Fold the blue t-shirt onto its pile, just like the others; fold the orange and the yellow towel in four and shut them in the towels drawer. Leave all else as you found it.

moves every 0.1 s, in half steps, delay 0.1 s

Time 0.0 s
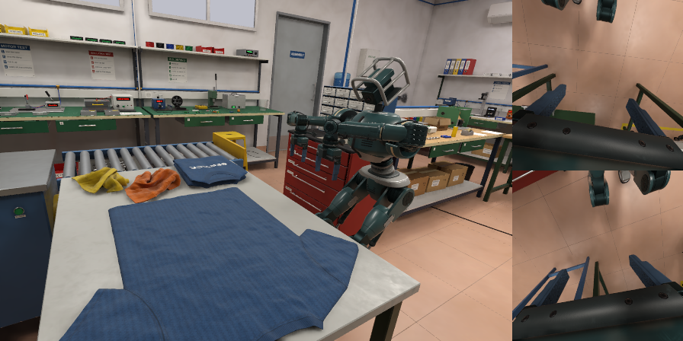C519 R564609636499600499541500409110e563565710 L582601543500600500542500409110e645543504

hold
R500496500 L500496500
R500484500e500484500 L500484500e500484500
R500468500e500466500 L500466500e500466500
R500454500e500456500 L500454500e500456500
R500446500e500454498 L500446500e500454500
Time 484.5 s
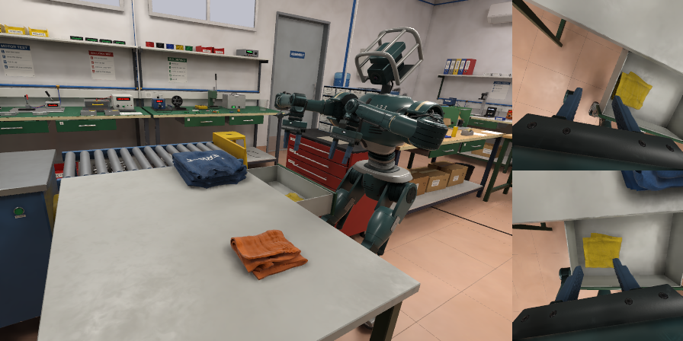C519 R543577559492599486435506576055e537533641 L585577517478597488436495576055e632534459

B500539500
B500539500
B500540500
B500540499
B500540499
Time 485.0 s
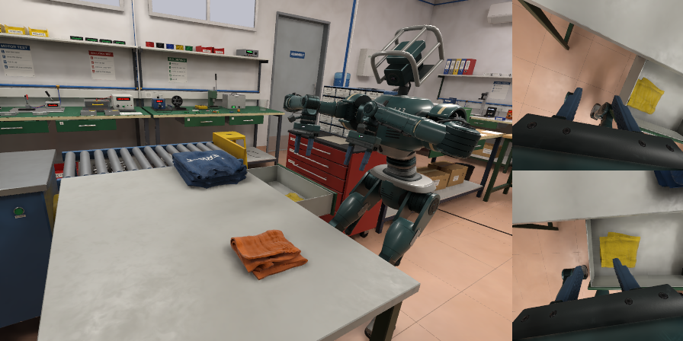C519 R554577541492599486435506576055e548533623 L596577499478597488436495576055e643534441

B500539500
B500538500
B500537500
B500536500
B500535500
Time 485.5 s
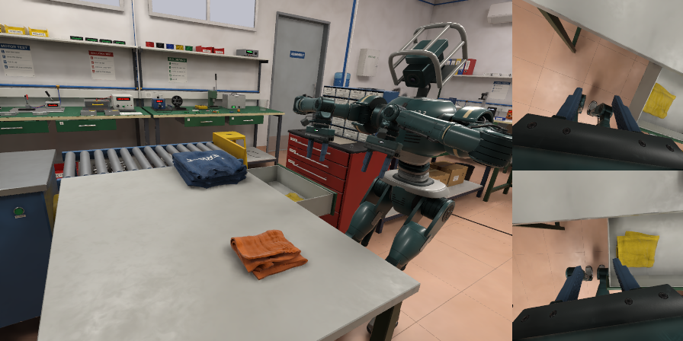C519 R564577523492599486435506576055e559533605 L606577481478597488436495576055e653535423

B500534500
B500532500
B500529500
B500527500
B500525500
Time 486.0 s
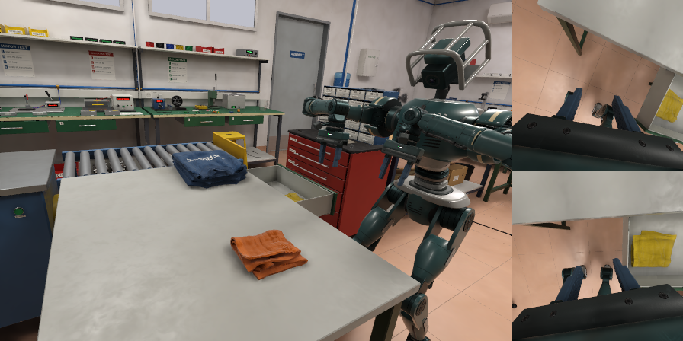C519 R573577508492599486435506576055e567533589 L615577466478597488436495576055e662535407

B500522500
B500519500
B500517500
B500514500
B500511500
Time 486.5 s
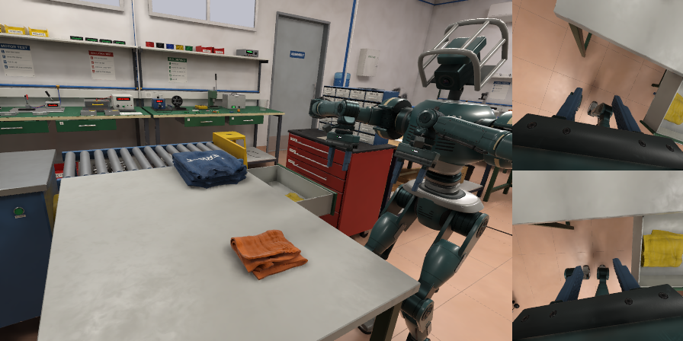C519 R579577499492599486435506576055e573533579 L620577457478597488436495576055e668535397

B500508500
hold
hold
hold
B501500500
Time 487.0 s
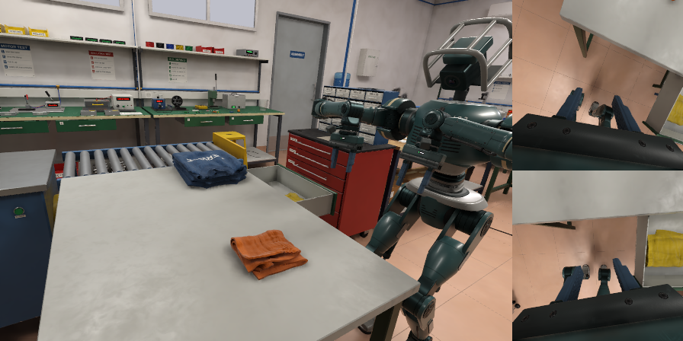C519 R581577495492599486435506576055e575533576 L623577453478597488436495576055e670535394

B508501498
B518502494
B530502490
B541502487
B550503485
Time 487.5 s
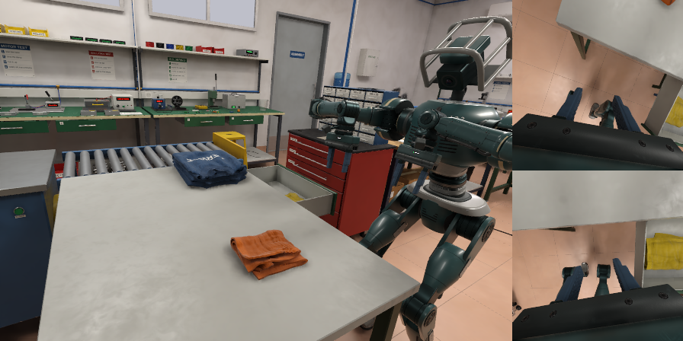C519 R575577493492599486437506577055e570533574 L616577450478597488437495577055e662534391

B557503483
B562503481
B566503480
B567503480
B565503480
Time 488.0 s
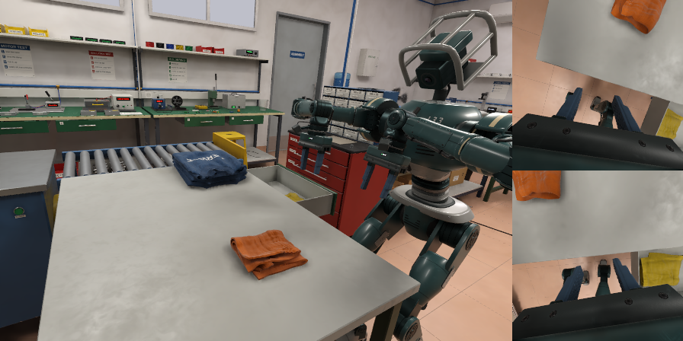C519 R550577485491599487441506581055e548533566 L589577440477597489442495581055e627534376

B561503481
B556503482
B549503485
B540502487
B530501491
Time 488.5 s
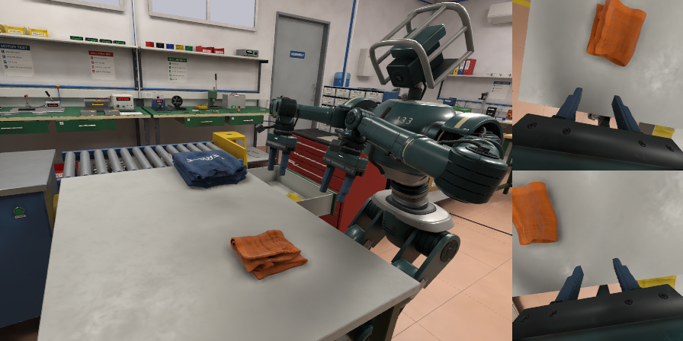C519 R520577477490599487447506585055e524533558 L555577430477597491447495585055e591534364

B519501494
B508501498
hold
hold
hold
